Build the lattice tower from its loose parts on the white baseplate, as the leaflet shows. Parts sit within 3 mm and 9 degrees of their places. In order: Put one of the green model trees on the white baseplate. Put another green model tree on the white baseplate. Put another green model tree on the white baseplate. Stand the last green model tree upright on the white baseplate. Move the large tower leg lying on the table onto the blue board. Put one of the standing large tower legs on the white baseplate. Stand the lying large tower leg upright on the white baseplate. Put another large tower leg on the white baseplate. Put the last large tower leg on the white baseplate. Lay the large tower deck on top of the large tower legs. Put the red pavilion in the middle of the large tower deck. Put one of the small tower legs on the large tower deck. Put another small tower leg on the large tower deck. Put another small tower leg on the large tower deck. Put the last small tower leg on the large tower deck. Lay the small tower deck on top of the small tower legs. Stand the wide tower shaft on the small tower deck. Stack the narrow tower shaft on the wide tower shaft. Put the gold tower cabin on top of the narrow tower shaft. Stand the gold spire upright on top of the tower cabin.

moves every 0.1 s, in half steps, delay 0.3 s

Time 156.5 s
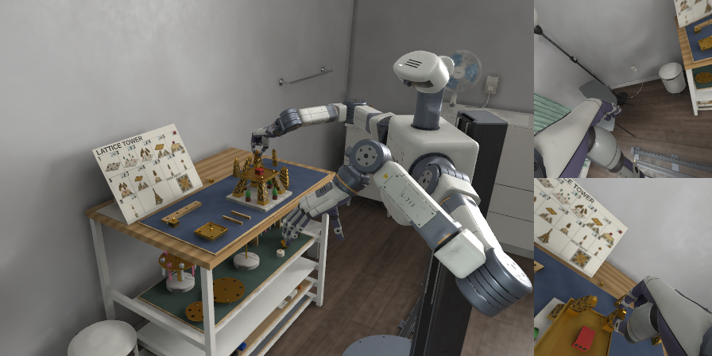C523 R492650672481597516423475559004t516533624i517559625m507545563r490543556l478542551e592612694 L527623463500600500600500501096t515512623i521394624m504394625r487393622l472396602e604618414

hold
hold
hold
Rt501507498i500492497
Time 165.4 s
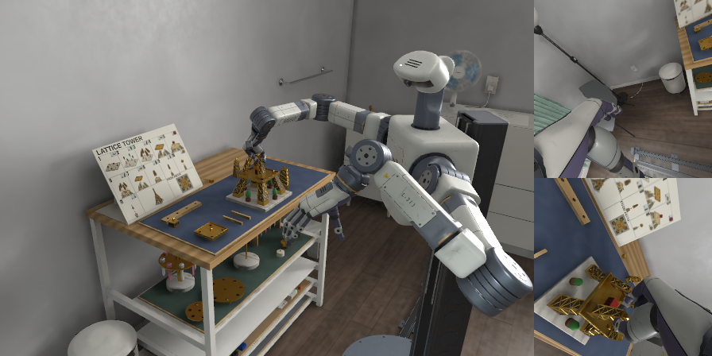C523 R495650651542585531420519556004t515533624i516559625m507545563r490542556l478542551e557604678 L527623463500600500600500501096t515512623i521394624m504394625r487393622l472396602e604618414

hold
hold
hold
R500502500t502512496i501488496
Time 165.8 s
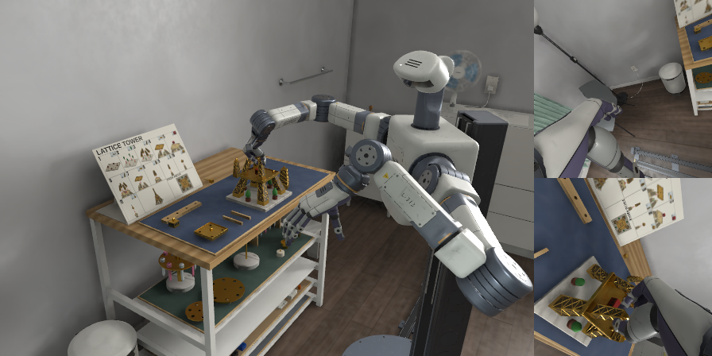C523 R495653651542585531420519556004t516533624i516559625m507545563r490543556l478542551e557605678 L527623463500600500600500501096t515512623i521394624m504394625r487393622l472396602e604618414

R500500500t501504499i501496499
Rt500499500i500501500
Rt500497500i500503500
R500500500t500495500i499505500
R498496500t500492500i499509500m500499505r500498503l500498504
R494480495t500495500i499507500m500499504r500497504l500499503
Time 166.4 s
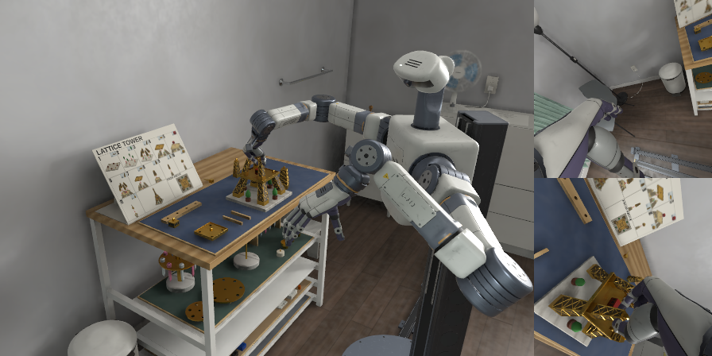C523 R495653651542585531420519556006t515532624i516560626m507545563r490543556l478542551e557605678 L527623463500600500600500501096t515512623i521394624m504394625r487393622l472396602e604618414

R489458491500498500500t500497500i500505500m499499507r500498506l501498506
R485432489502490498500t500499500l501500503e489462487
R487418493502480498500m500501504l500500503e497456492
R494432522504470496500m500500502r500500502l500500502e521466512
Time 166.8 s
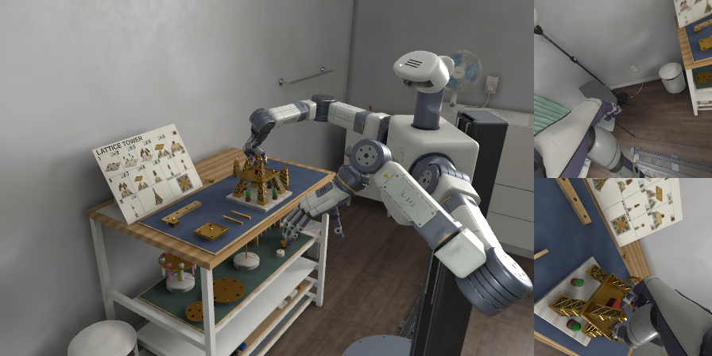C523 R495652651542585531420519556017t515525624i515568626m507544566r490541559l478540553e556604677 L527623463500600500600500501096t515512623i521394624m504394625r487393622l472396602e604618414

R501464558504464496500m500500502r500500502
R506500589507460495500m500500502r500500502
R505522599506458497500m500500502r500500502l501500501
R507536599508458497500m500500502
